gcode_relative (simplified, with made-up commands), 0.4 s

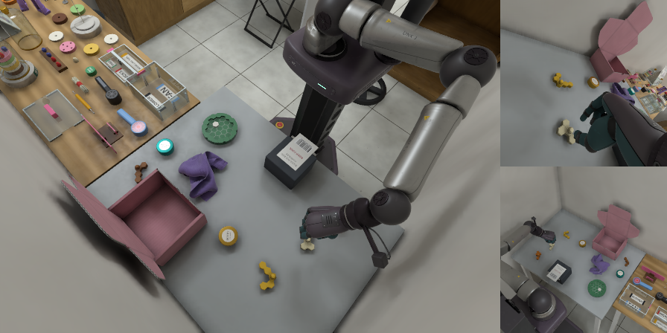R 472 372 76, 0 0 -100, 76 -65 0, 10, tips 15 29 124, 16 64 125, 6 44 74, -10 40 66, -22 39 59. Base. Camera 723 353 823, -32 -30 -90, -74 67 4

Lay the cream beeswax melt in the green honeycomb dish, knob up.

G91 G1 X-0.4 Y0.1 Z-2.7 A0.0 B0.0 C0.0 S10.1
